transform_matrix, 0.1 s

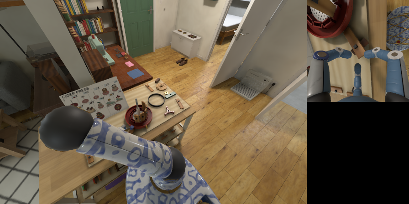R 400 82 99, 22 -29 -93, -74 57 -36, 34, tips 0 -25 133, 22 12 132, -22 12 133. Base. Camera 5 108 853, 55 -36 -75, -55 -83 0
matrix: -0.633 -0.742 0.221 0.400 -0.769 0.569 -0.293 0.082 0.092 -0.355 -0.930 0.099; gripper: 0.034; thumb: 0.000 -0.025 0.133; index: 0.022 0.012 0.132; middle: -0.022 0.012 0.133
base: 0.000 0.000 0.000

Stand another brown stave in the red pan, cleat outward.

matrix: -0.435 -0.856 0.280 0.398 -0.868 0.317 -0.382 0.086 0.238 -0.409 -0.881 0.098; middle: -0.022 0.012 0.132
